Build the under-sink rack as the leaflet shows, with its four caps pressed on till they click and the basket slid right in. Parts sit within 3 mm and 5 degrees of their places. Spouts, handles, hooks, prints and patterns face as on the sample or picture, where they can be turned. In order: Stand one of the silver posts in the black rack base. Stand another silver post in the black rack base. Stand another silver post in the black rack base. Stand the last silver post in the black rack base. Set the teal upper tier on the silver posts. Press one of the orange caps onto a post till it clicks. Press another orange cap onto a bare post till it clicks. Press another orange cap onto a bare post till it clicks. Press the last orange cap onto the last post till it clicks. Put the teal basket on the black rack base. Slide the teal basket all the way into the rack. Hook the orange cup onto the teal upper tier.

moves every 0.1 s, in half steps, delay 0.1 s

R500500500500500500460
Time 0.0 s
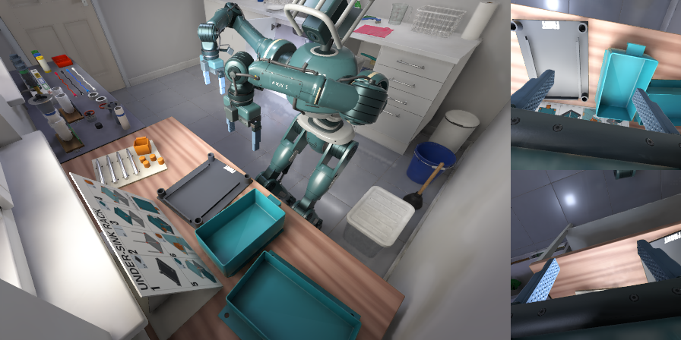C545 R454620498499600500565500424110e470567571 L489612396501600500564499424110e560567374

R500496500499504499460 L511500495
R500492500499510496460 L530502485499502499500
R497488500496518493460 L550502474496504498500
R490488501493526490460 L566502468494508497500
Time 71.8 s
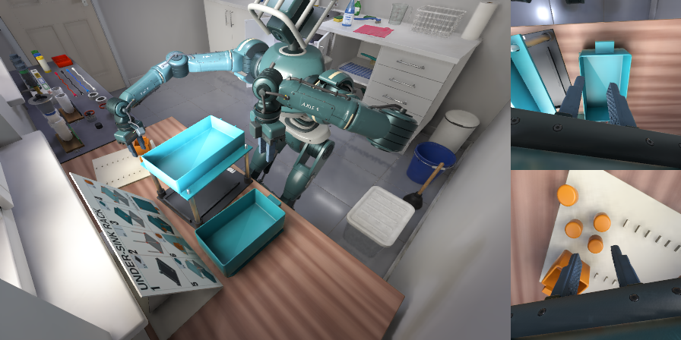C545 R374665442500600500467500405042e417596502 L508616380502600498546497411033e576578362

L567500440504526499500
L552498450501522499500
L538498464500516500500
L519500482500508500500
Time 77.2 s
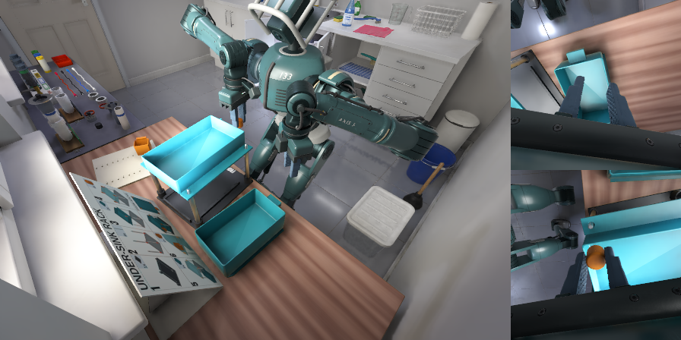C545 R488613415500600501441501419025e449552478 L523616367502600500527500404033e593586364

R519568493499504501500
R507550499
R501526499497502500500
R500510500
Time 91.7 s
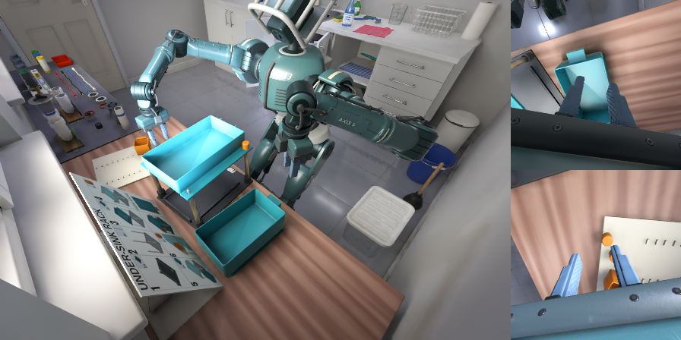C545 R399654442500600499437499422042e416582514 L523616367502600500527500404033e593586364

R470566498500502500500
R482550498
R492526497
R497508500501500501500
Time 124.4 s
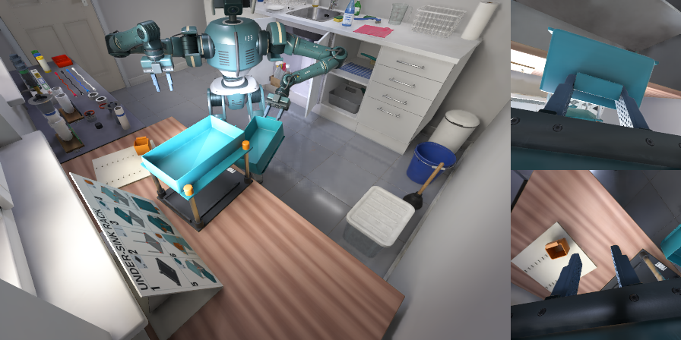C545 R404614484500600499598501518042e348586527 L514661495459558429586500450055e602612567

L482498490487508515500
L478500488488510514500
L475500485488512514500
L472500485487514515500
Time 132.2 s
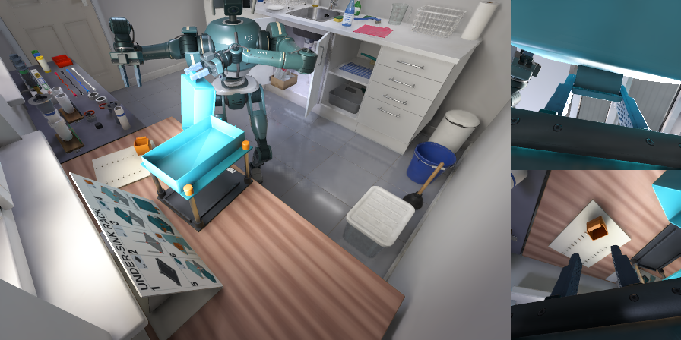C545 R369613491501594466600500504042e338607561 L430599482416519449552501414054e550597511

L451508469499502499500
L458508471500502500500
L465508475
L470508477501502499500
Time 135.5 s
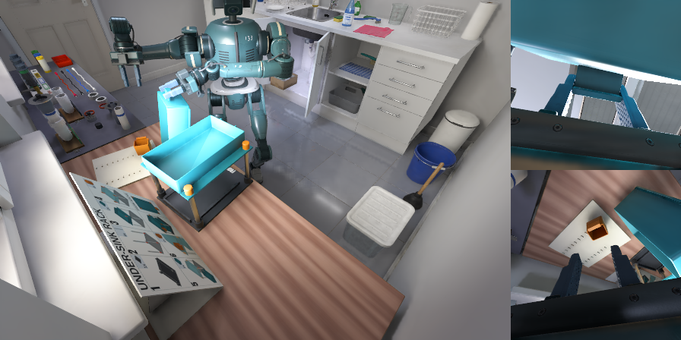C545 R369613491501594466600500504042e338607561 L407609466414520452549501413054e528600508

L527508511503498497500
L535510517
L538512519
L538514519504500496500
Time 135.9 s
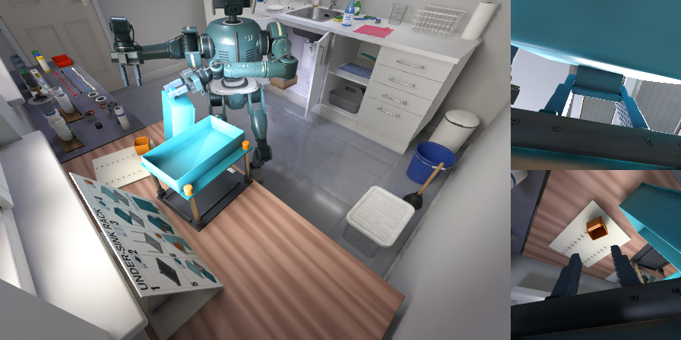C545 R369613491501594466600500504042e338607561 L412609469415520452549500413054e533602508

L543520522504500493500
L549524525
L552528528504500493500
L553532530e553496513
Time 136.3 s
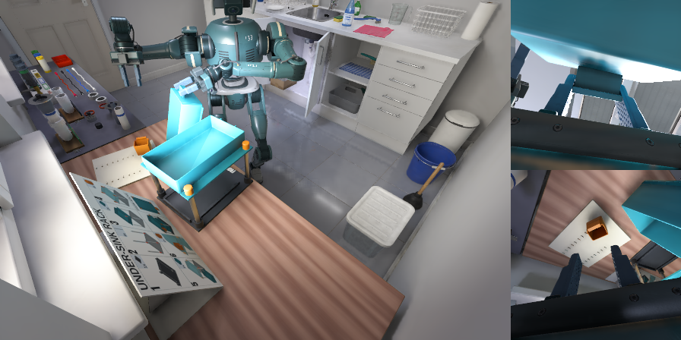C545 R369613491501594466600500504042e338607561 L423611475415520452549501413054e545604510

L553538530506500492500
L556542530506500489500
L556548530506500489500
L556552530509500486500
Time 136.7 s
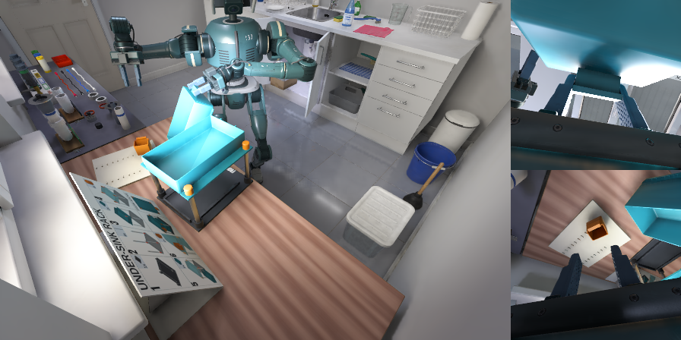C545 R369613491501594466600500504042e338607562 L435614482415521452549501413054e558608514

L553556530510500482500
L552560528512500478500
L549564528512498478500
L547552527509498483500e535486519
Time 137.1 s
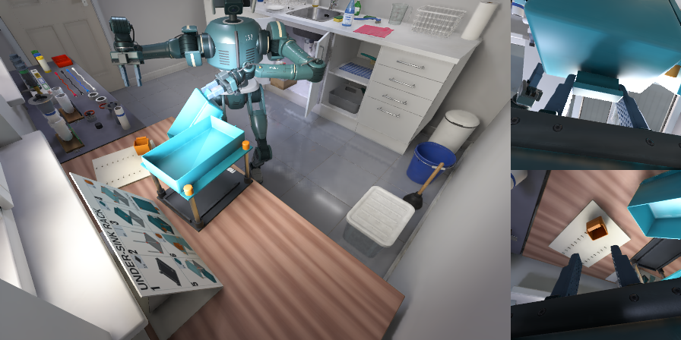C545 R369613491501594466600500504042e338607561 L445623488416529453549501413054e566608518

L547552527509500486500e538490522
L547554524509500486500e536492524
L543556522507500485500e528492521
L540560522507500485500
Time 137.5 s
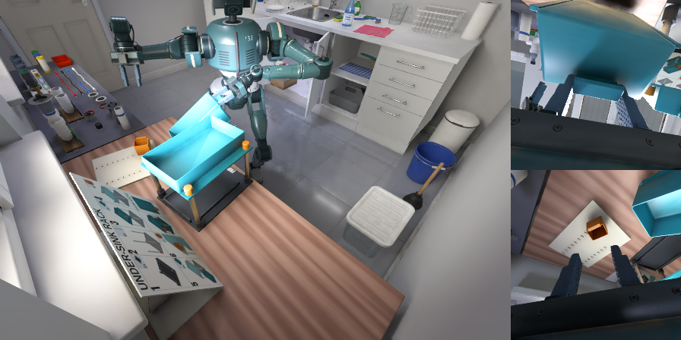C545 R369613491501594466600500504042e338607561 L455633493419538455549501413054e574608524

L536562521507500485500
L533562518509500483500
L529562516507500485500
L529570516510498482500
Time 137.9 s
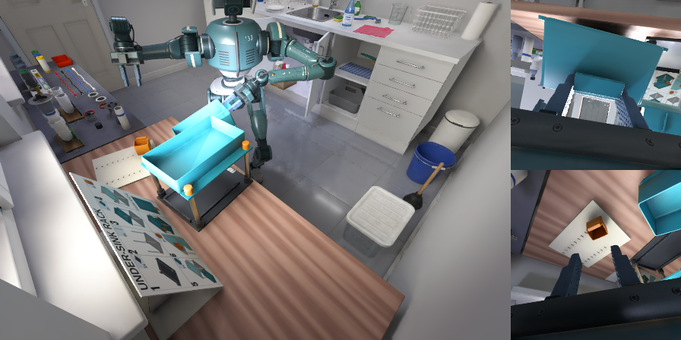C545 R369613491501594466600500504042e338607561 L464646498422545457549501413054e581612530

L518566510509498480500
L508564503509500480500e485496484
L492558494509500483500e470496471
L476546487507500487500e459502465
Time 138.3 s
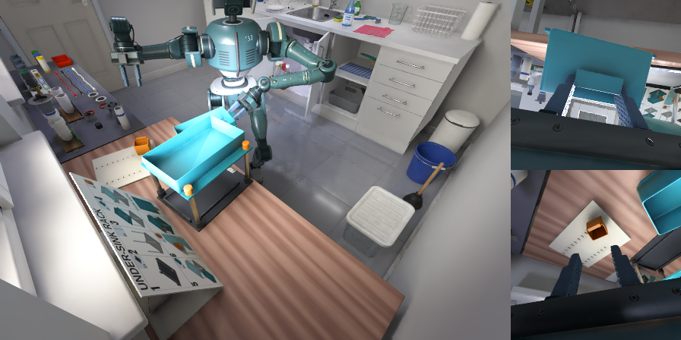C545 R369613491501594466600500504042e338608561 L467660500427555459549501413054e580615529

L462532478505500490500e449504460
L455518473504500493500e445498459
L453510473e447496462
L454506475e451500469
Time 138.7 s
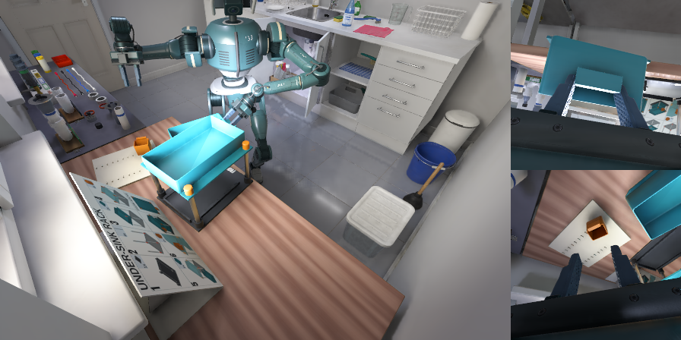C545 R369613491501594466600500504042e338607561 L459666495430559461549501413054e569616522

L460504478501500499500
L467502482501500499500
L481502488
hold
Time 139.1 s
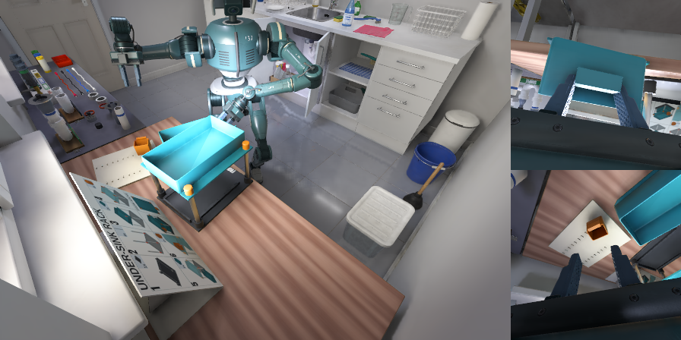C545 R369613491501594466600500504042e338607561 L452667491431561461550501413054e563616518

L500502500
hold
L500498500
hold
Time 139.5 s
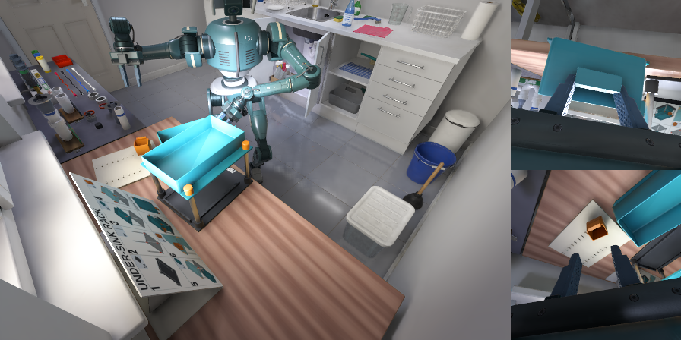C545 R369613491501594466600500504042e338608561 L451667491431561461550501413054e562616517

hold
hold
L500500500500500500516
hold
hold
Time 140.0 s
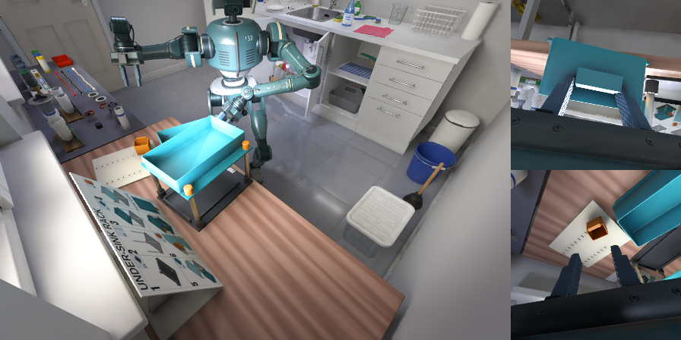C545 R369613491501594466600500504042e338608561 L451667491431561461550501413064e562616517

hold
hold
hold
L517488509
L531474521500500500462
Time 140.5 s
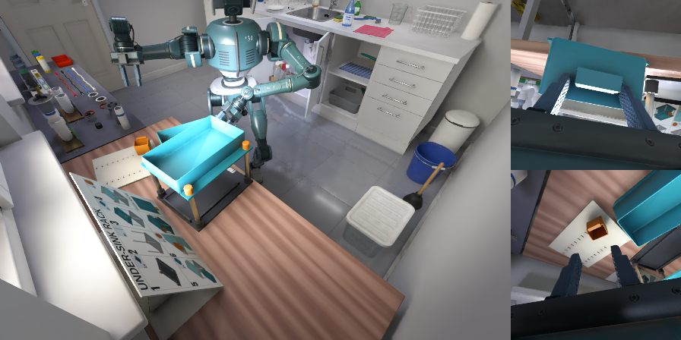C545 R369613491501594466600500504042e338608561 L451667491431561461550501413070e562616517

L528456526501498499500
L509444527503498494500
L470438523506498492500
L432442515506498492500e422448458
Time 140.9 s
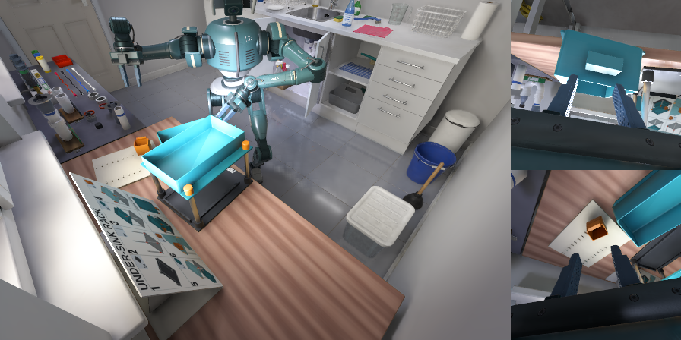C545 R369613491501594466600500504042e338608561 L455656496433563461551501414045e567609519

L411458505504498493500e401456456
L404474497503500494500
L403496493503500494500
L411516493502502496500
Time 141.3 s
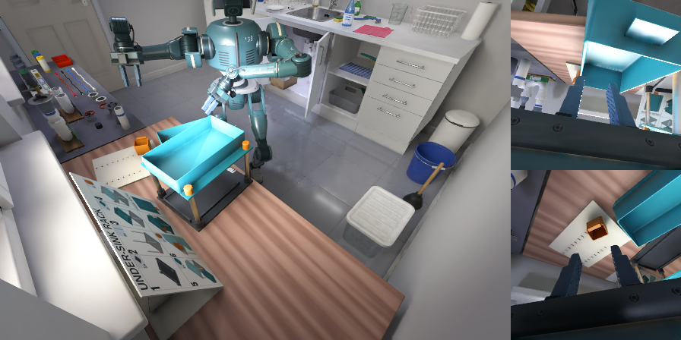C545 R369613491501594466600500504042e338608561 L436649497437568463551501414032e547600510

L434532497500504497500
L462536498501504499500
L483524497
hold
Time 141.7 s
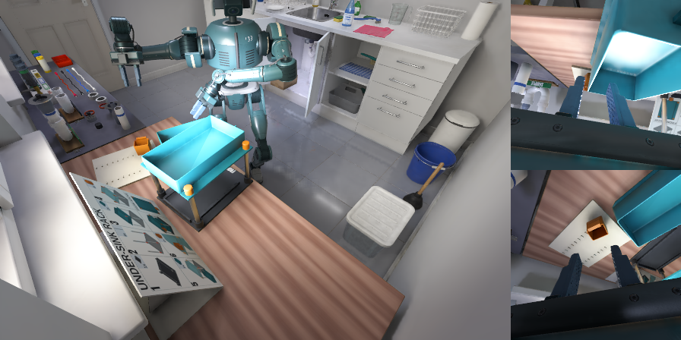C545 R369613491501594466600500504042e338608561 L423655496438570465550501413032e532603508

hold
hold
L500520500e496508501
L500538500e496518501
L500546500
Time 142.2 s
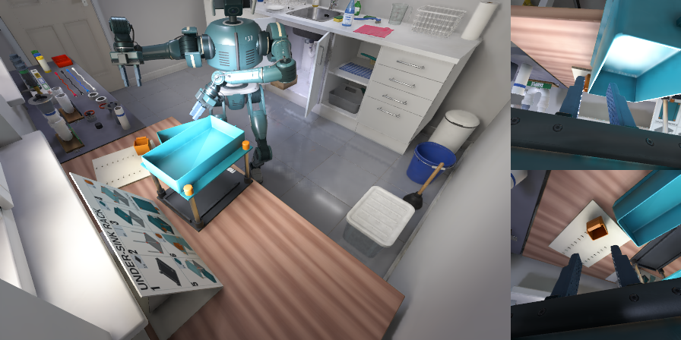C545 R369613491501594466600500504042e338607561 L423658496437570465550501413032e531606508

L500544500
L500538500
L500534500
L500520500
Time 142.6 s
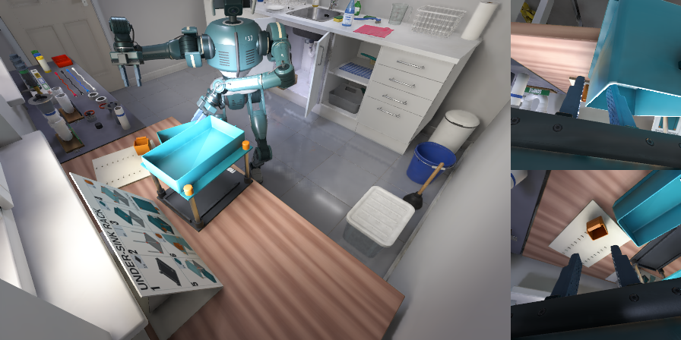C545 R369613491501594466600500504042e338608561 L423667496437570465550501413032e530612509

hold
hold
L500500500499500499468
hold
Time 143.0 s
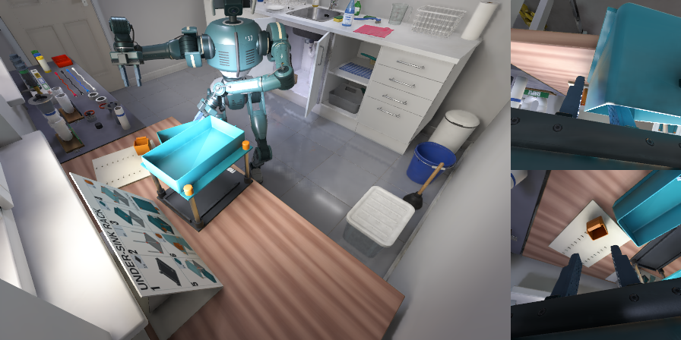C545 R369613491501594466600500504042e338608561 L423669496437570465550501413032e530613509

hold
hold
hold
hold
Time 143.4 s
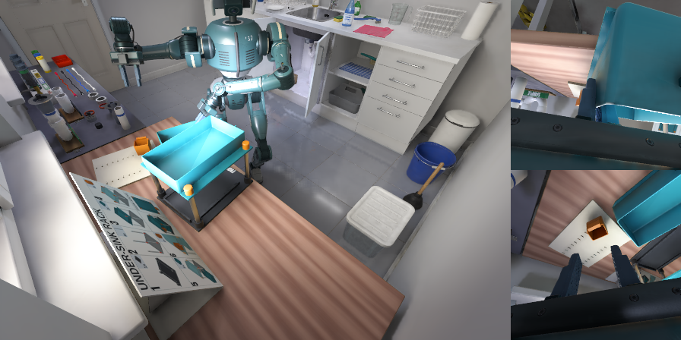C545 R369613491501594466600500504042e338608561 L423669496438570465550501413003e530613509

hold
L500498500500500500500
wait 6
L501484501
L506470503
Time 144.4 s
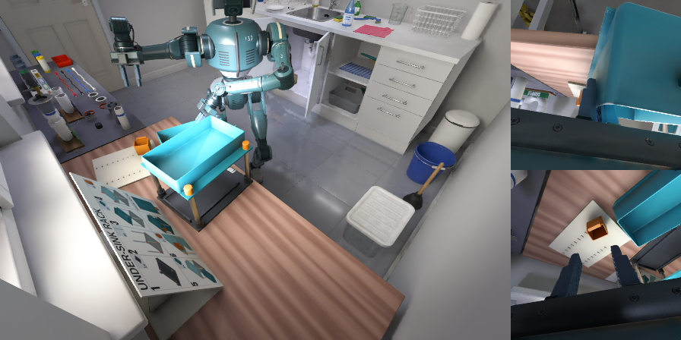C545 R369613490501594466600500504042e338608561 L423668496438570465550501413003e530612509

L514468506
L521472510
L524474513e524482499
L519480512e517484500
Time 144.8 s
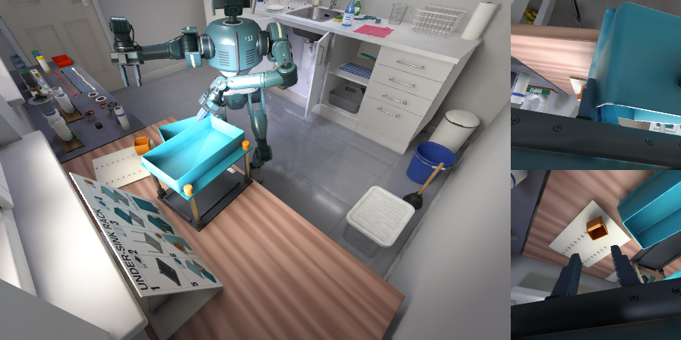C545 R369613490501594466600500504042e338608561 L426662498438570465550501413003e533609508

L511488506e511492500
Le503498500
hold
L500498500
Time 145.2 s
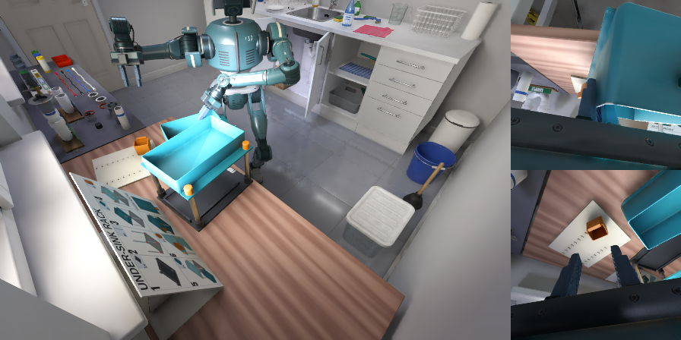C545 R369613490501594466600500504042e338608561 L428660499438570466550501413003e536607508

L504498502
L518494510
L536488521501500499500
L557482531506500497500
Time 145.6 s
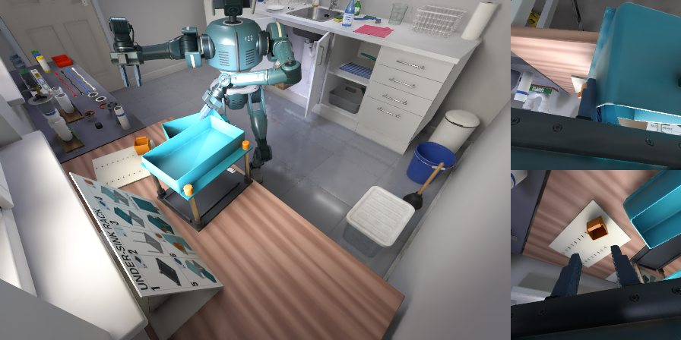C545 R369613490501594466600500504042e338608561 L432659501438571466550502413003e539606509

L570478539510500496500e565470510
L579476543510498496500e567466516
L585476541507496496500e574472520
L588476535504494496500e580474529
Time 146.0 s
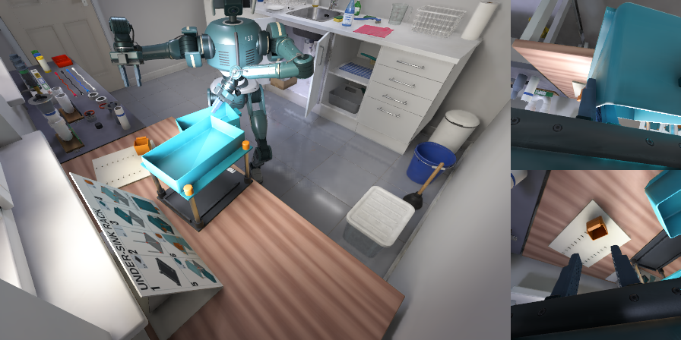C545 R369613490501594466600500504042e338608561 L446655509441575471551507414003e550601511

L590476528503492497500e584474536
L590480502500488500500e588478546
L590484476497484500500e586484553
L583494451494482500500
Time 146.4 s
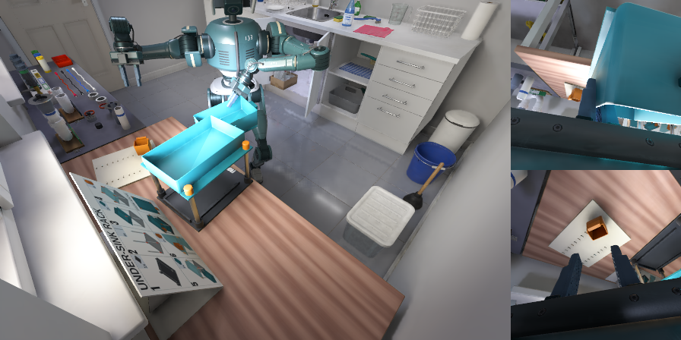C545 R369613491501594466600500504042e338607561 L466651512444576468557508418003e568596519

L573502434493480501500
L560512421490474501500
L549524418487470501500
L530536430486472502500
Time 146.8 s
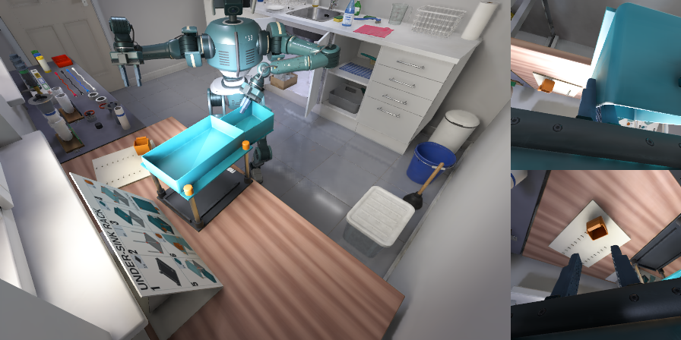C545 R369613491501594466600500504042e338607561 L481653495451573453573504431003e582600530

L518544444487474501500e490544493
L504538460489478503500
L494526476490484501500
L493512490494492500500
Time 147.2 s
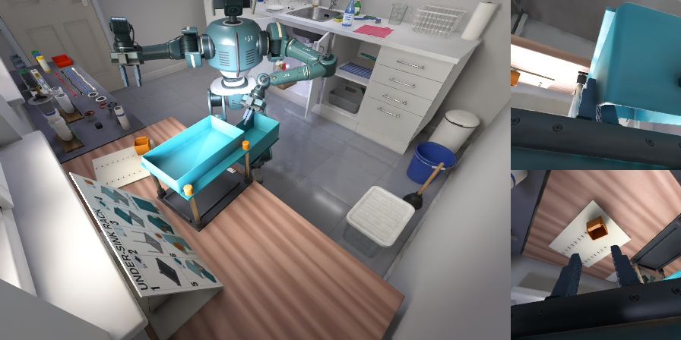C545 R369613490501594466600500504042e338608561 L483661487458569441582501443003e580607528

L497502497
hold
hold
L492502488
L482506475
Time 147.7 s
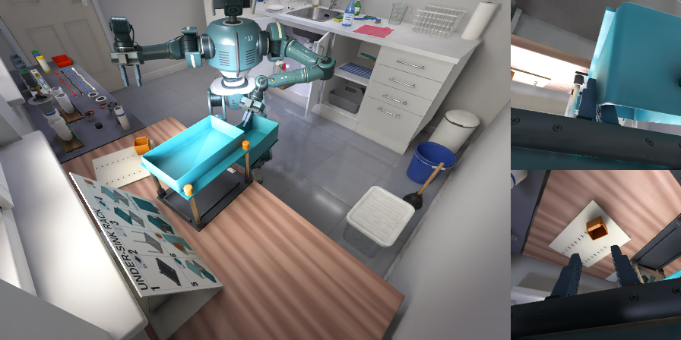C545 R369613490501594466600500504042e338608561 L483662486459568439583501445003e578610527

L474510467499500499500
L470510462
L473508462499500499500
L475506465
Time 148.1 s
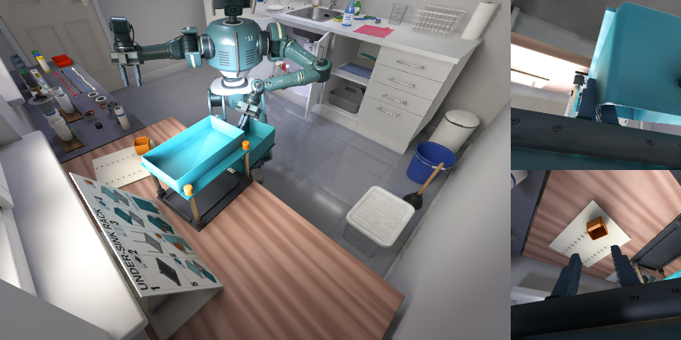C545 R369613490501594466600500504042e338608561 L477665478460569440583501445003e571611522

L481504471
L485500478
L488498487
L487498493e486492491
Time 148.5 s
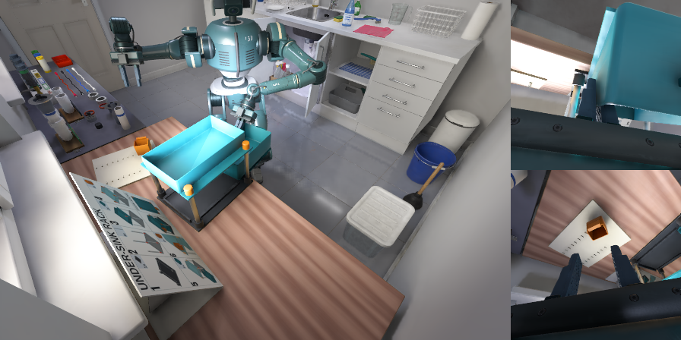C545 R369613490501594466600500504042e338608561 L473666473460569440583501445003e567612519

L486498497e486494491
L487496493
L490498490497502500500
L493496487497506500500
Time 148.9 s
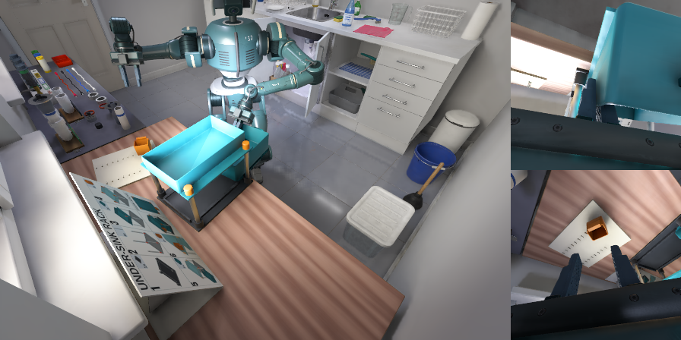C545 R369613491501594466600500504042e338608561 L471666471461569440584500446003e564611518

L499498484499512501500
L503496480499516501500
L508498479496514501500
L508500482497512503500
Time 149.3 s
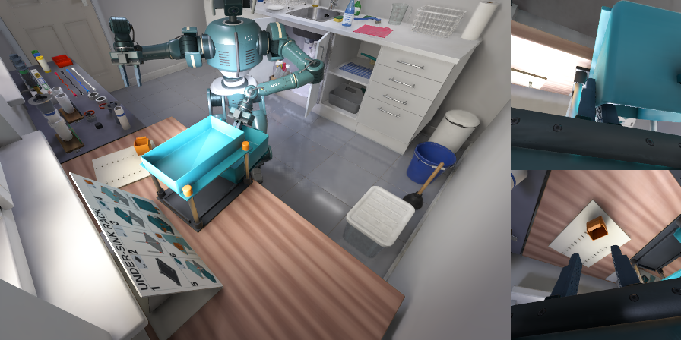C545 R369613491501594466600500504042e338608561 L471666467458570442581500441005e565609518

L505500490499510501500
hold
L499498499
hold
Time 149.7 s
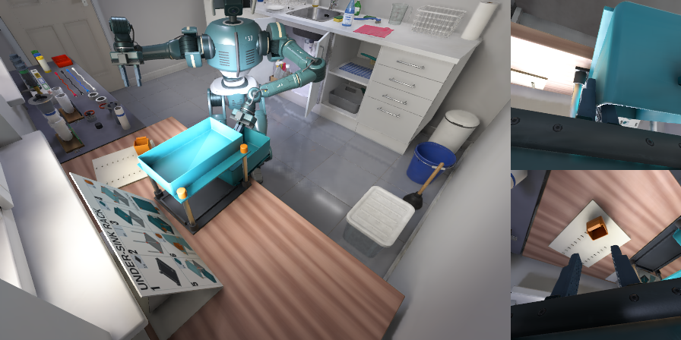C545 R369613490501594466600500504042e338608561 L472666465456569443579500439003e566608518

L496498504
L498498507
L503498511
L507500513500506503500
L510500510500508503500
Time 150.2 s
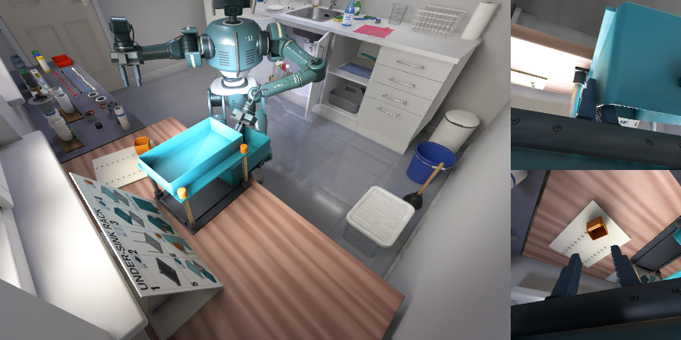C545 R369613490501594466600500504042e338608561 L473666466455569443579500438003e568608519

L510498507501508501500
L510498505500506500500
hold
L501498501499504501500
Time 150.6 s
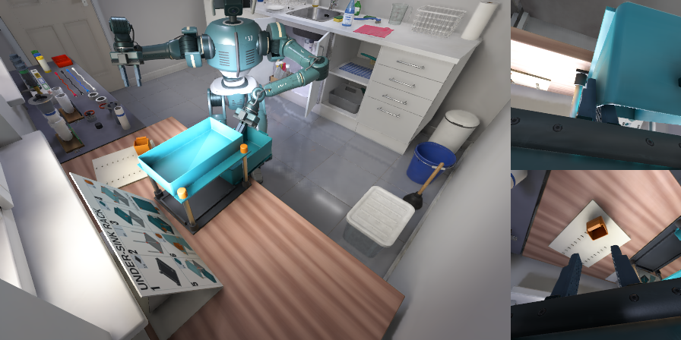C545 R369613490501594466600500504042e338608561 L475666467453570446576502436003e570607520

hold
hold
hold
L497498497
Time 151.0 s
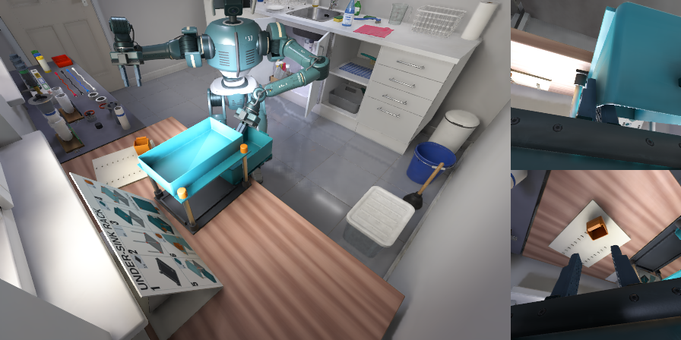C545 R369613490501594466600500504042e338608561 L475666467452570446576502435003e570607520

L494500494499504499500
L496500493
L494498494
L493498493
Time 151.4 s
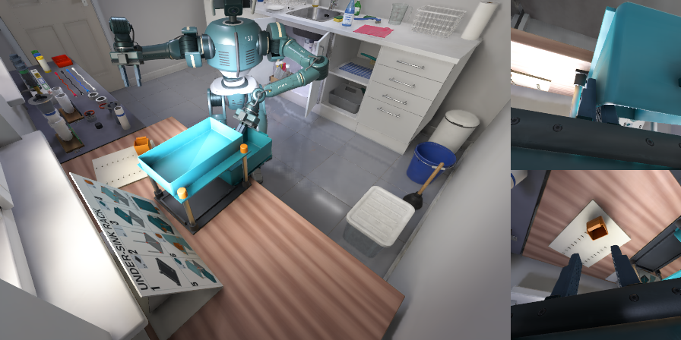C545 R369613490501594466600500504042e338608561 L475666466452570447576501435003e569607520

L493498493
L493498493499504501500
L501498504499502501500
hold
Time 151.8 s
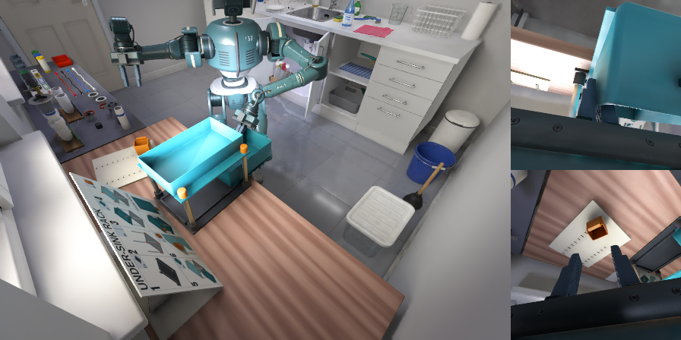C545 R369613490501594466600500504042e338608561 L474666465453570446576501435003e568607519

hold
hold
hold
hold
L499498499500504500500
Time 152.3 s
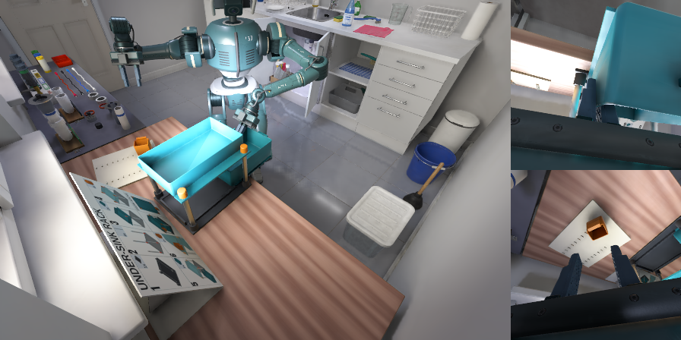C545 R369613490501594466600500504042e338608561 L474666466453570446576501435003e569607519

L496498496
L492500494
L492500494
L492498494
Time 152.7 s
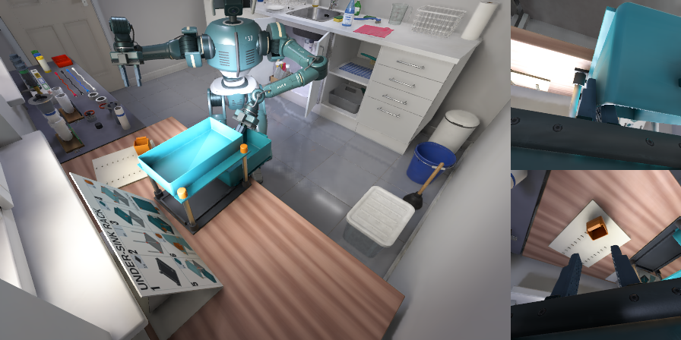C545 R369613490501594466600500504042e338608561 L474666464453570447575501434003e568606519

L493498496
L493498496499504501500
L494500494
L493498496
